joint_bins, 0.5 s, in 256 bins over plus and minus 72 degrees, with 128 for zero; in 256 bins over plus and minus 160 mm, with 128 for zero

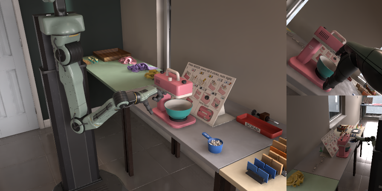R joints -34 -3 134 62 -77 -45, 290 408 948, -3 67 -75, -10 74 66, 82, tips 20 -13 147, 20 122 149, 8 53 90, -14 48 80. Torso joints 534. Base. Camera 1423 -300 1549, -81 44 -39, 49 87 -3

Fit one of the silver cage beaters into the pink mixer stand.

125 131 127 128 118 129 143 128 139 129 128 118 129 128 128 128 128 128 128 128 128 128 128
